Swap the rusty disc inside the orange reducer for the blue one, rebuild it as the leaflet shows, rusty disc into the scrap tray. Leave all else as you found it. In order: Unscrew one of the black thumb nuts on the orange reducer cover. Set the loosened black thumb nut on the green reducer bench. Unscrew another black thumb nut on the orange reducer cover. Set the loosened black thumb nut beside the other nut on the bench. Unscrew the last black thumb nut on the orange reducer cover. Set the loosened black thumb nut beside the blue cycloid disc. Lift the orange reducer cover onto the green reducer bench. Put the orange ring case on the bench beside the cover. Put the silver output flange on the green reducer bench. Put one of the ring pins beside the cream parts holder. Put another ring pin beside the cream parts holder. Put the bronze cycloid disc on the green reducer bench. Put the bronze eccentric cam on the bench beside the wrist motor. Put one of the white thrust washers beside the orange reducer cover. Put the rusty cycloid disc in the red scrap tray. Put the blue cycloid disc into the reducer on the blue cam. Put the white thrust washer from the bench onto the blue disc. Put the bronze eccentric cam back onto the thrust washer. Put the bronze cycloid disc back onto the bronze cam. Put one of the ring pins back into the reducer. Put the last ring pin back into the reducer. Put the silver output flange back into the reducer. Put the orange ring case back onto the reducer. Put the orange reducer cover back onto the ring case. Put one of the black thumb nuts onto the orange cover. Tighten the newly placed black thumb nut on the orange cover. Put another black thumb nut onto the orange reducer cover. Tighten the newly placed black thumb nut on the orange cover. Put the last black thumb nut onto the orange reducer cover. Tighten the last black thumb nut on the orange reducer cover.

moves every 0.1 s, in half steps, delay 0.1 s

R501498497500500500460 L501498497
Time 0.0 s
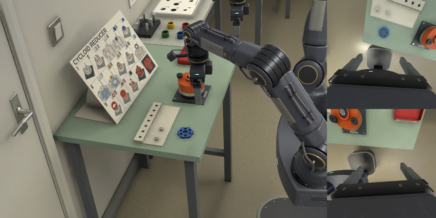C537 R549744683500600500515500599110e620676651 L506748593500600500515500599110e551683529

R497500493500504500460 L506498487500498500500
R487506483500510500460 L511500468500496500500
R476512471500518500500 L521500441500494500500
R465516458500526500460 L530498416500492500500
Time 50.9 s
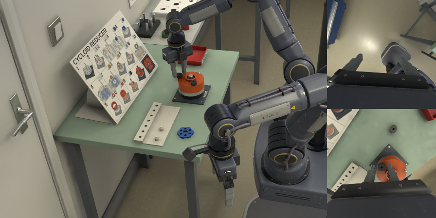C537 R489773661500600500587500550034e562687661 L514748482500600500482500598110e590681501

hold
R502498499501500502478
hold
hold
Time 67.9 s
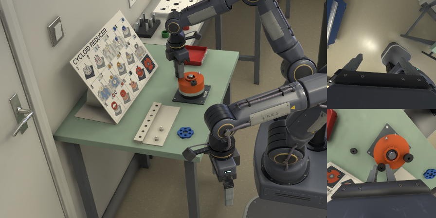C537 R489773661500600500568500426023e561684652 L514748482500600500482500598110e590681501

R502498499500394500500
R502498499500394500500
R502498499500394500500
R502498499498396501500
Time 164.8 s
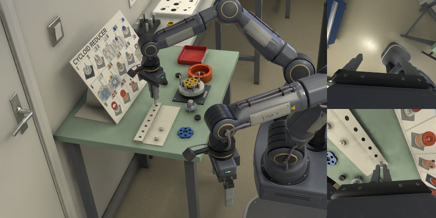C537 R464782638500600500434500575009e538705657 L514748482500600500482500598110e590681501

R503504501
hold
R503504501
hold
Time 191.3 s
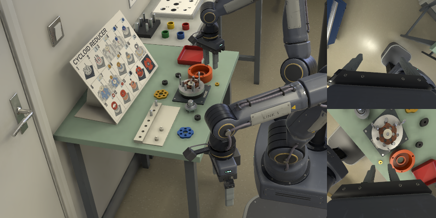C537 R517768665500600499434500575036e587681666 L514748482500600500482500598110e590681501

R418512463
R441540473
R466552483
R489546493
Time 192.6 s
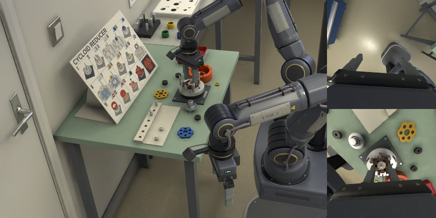C537 R500779658500600499434500575036e570688670 L514748482500600500482500598110e590681501

R502506499
R502506499
R502506499
R503506501
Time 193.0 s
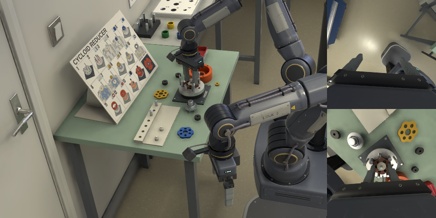C537 R500781658500600499434501575036e570688670 L514748482500600500482500598110e590681501

R503506501
hold
R502502499
R502502499
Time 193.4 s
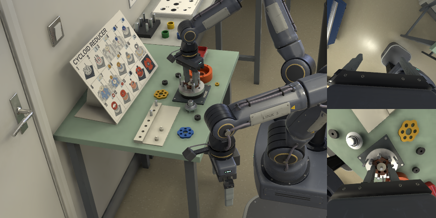C537 R500782658500600499434501575036e569688670 L514748482500600500482500598110e590681501

R500504500
hold
R502498499
hold
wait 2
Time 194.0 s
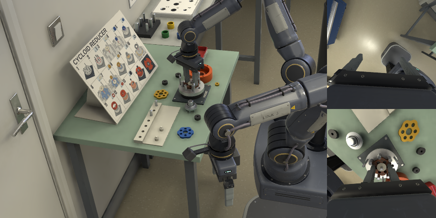C537 R500782658500600499434500575036e569689670 L514748482500600500482500598110e590681501

hold
hold
R501500502500500500464
hold
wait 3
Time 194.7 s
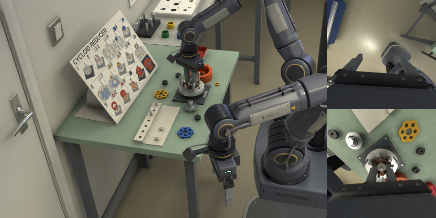C537 R500782658500600499434501575026e569689670 L514748482500600500482500598110e590681501

R502492499
R502484499
R502470499503500501500
R502456499
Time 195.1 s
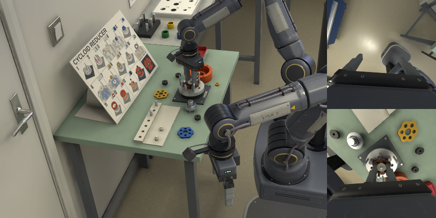C537 R500779658500600500434500575026e570688670 L514748482500600500482500598110e590681501

R502454499
R503462501
R503476501
hold
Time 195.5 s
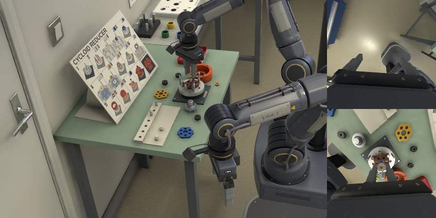C537 R500771658500600501434499575026e573686668 L514748482500600500482500598110e590681501

R502498499
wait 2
R507490508
R516478520
R531476544
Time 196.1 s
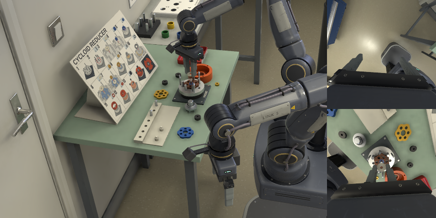C537 R501769659500600501434499575026e575685668 L514748482500600500482500598110e590681501

R548488572
R560496591
R562498592
R562498592
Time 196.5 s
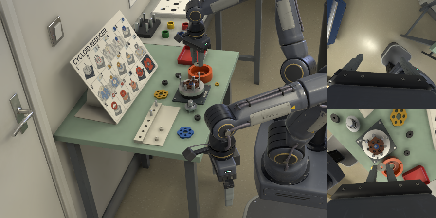C537 R511767674500600500434500575026e586683669 L514748482500600500482500598110e590681501

R563500594
R556520581
R547550568
R530574544
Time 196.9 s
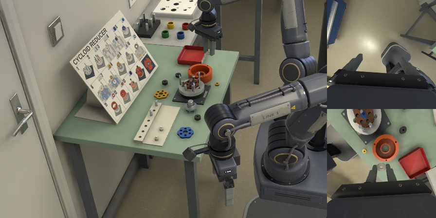C537 R524770693500600500434500575026e592682670 L514748482500600500482500598110e590681501

R515588524500500500500
R507584508
R502572499
R502554499
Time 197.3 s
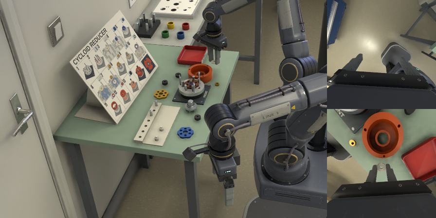C537 R527788698500600500434500575026e587686675 L514748482500600500482500598110e590681501

R502534499
R500514500
hold
hold
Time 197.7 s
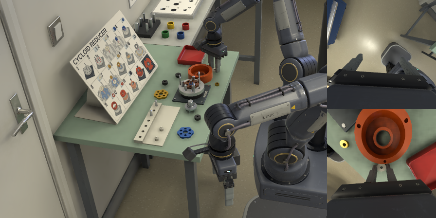C537 R526795698500600500434500575026e585688677 L514748482500600500482500598110e590681501

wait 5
R501500497500500500510
hold
hold
hold
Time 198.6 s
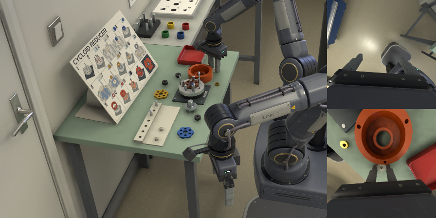C537 R526795698500600500434500575036e585688677 L514748482500600500482500598110e590681501

hold
hold
R500494500
R500478500
R500458500
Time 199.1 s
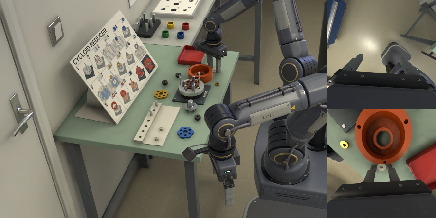C537 R526793698500600500434500575036e585687677 L514748482500600500482500598110e590681501

R502436499
R502422499500500500528
R498418494
R490420485
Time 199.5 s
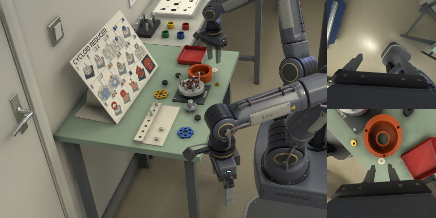C537 R526775697500600500434500575036e591683671 L514748482500600500482500598110e590681501

R475438462
R460456440
R450474425
R447490417
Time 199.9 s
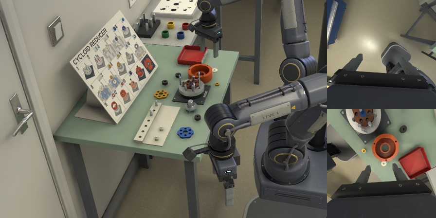C537 R518767686500600500434500575064e590682669 L514748482500600500482500598110e590681501

R446498413
R445500416e457512505
R444500414
R449504421
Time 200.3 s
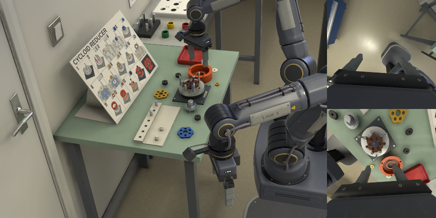C537 R505767665500600500434500575064e580684669 L514748482500600500482500598110e590681501

R462526439
R478546464
R492546484
R499532496
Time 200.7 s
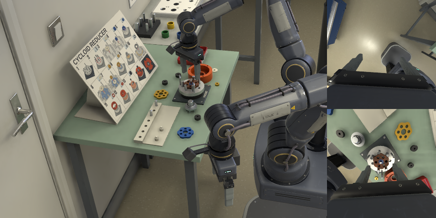C537 R500776658500600500434500575064e572687669 L514748482500600500482500598110e590681501

R503516501
R503504501
hold
hold
R502512499
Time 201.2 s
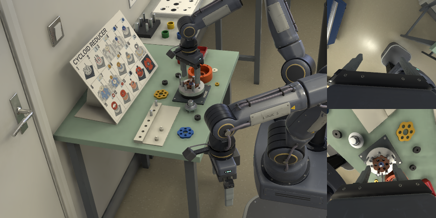C537 R500777658500600500434500575064e571687669 L514748482500600500482500598110e590681501

R502526499
R502532499
R502526499
hold
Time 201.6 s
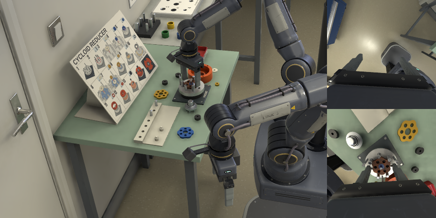C537 R500783658500600500434500575064e569689670 L514748482500600500482500598110e590681501

R503504501
hold
R502500499498500501460
R502498499498500501460
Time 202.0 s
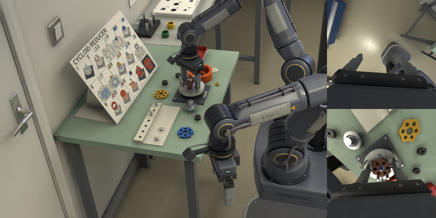C537 R500784658500600500434500575064e568689670 L514748482500600500482500598110e590681501

R502498499500500500460
hold
R503498501500500500490
R503498501500500500490
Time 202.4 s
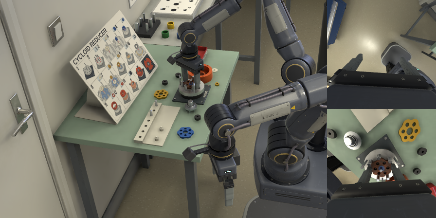C537 R500784658500600500434500575056e568689670 L514748482500600500482500598110e590681501

R502492499501500502490
R502482499
R502466499500500500500
R503450501
R502444499
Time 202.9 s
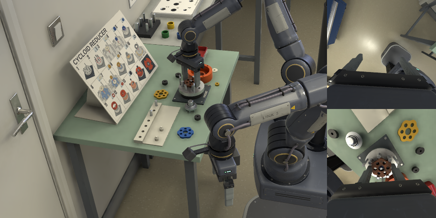C537 R500777658500600500434500575056e571687669 L514748482500600500482500598110e590681501

R502452499
R500468500
R502486499
R503496501
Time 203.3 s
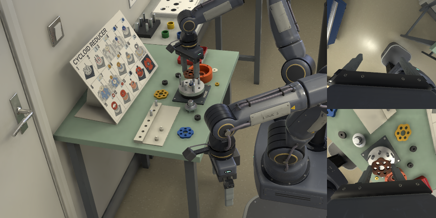C537 R500770658500600500434500575056e573686668 L514748482500600500482500598110e590681501

hold
hold
hold
R502486512
R504474528
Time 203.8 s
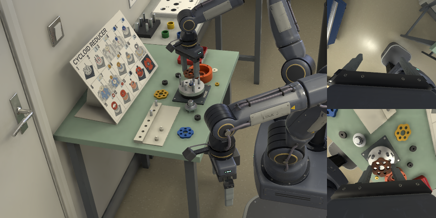C537 R500770659500600500434500575056e574686668 L514748482500600500482500598110e590681501

R505478558
R508490584
R510498599
R509498603
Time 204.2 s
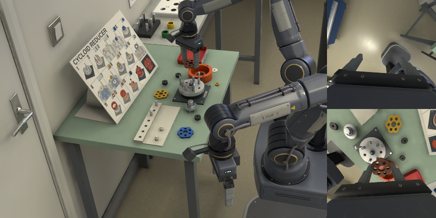C537 R501767675500600499434500575056e577686671 L514748482500600500482500598110e590681501

R509500603
R508498602
R509498603
R508498602
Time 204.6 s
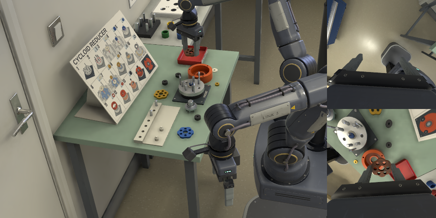C537 R503767700500600499434501575056e576690676 L514748482500600500482500598110e590681501

R510498599e491528533
R510502601
R509518591
R506538579
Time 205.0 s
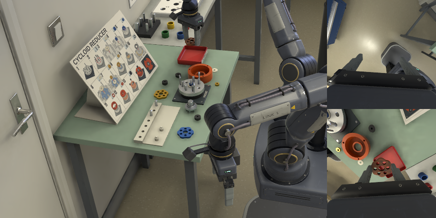C537 R505769719500600499434501575056e573697684 L514748482500600500482500598110e590681501

R505558554
R505568530
R502556512
R501536502
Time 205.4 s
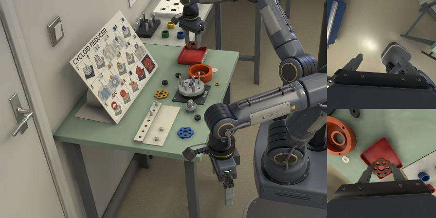C537 R505782727500600499434500575056e570703689 L514748482500600500482500598110e590681501

R501516497
hold
R502498499
hold
R500500500
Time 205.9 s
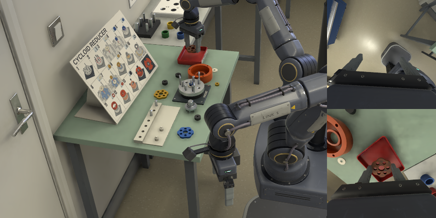C537 R505784727500600500434500575056e570704689 L514748482500600500482500598110e590681501

R499512498
R499526496
R500534496
R501534497
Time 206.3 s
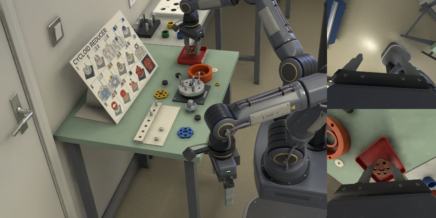C537 R505789727500600500434500575056e569706690 L514748482500600500482500598110e590681501

R504526499
R502514499
hold
R501500497
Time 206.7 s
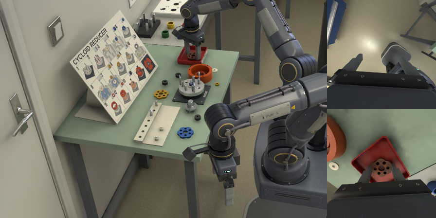C537 R505793727500600500434500575056e569707691 L514748482500600500482500598110e590681501

hold
hold
R500500500500500500510
R500500500500500500508
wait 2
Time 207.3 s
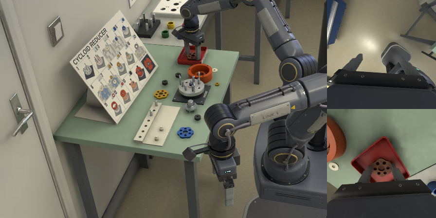C537 R505793727500600500434500575060e568707691 L514748482500600500482500598110e590681501

hold
hold
R502486499
R502466499
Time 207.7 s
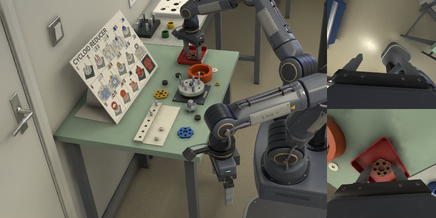C537 R505792727500600500434500575064e568707691 L514748482500600500482500598110e590681501

R502442499
R502422499
R500414489500498500503
R498416473
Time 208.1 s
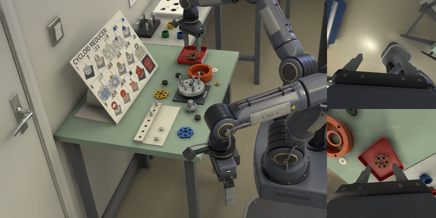C537 R505778726500600500433500574064e571702687 L514748482500600500482500598110e590681501

R495430448500498500500
R494454421500496500500
R491476403500494500500
R491490392500494500500
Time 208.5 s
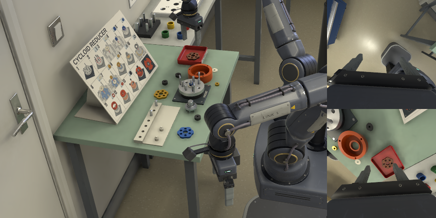C537 R503767711500600500431500572067e574694680 L514748482500600500482500598110e590681501

R491496392500494500500
R490498393500492500500e507482478
R490498388500492500500
R491500390499494498500
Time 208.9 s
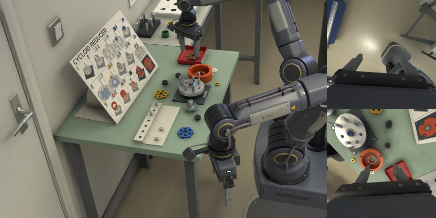C537 R500767684500600501427499568067e576689675 L514748482500600500482500598110e590681501

R491498390497494499500
R489498391498494501500
R490498393500494500500
R491500392500492500500
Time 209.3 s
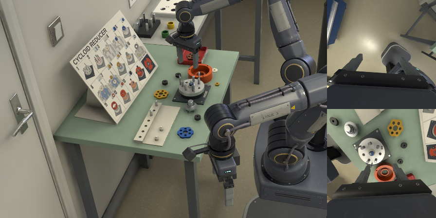C537 R498767661500600501424500565067e573687670 L514748482500600500482500598110e590681501

R491500390498492501500
R491498390498494501500
R491498390500494500500
R491498392500494500500
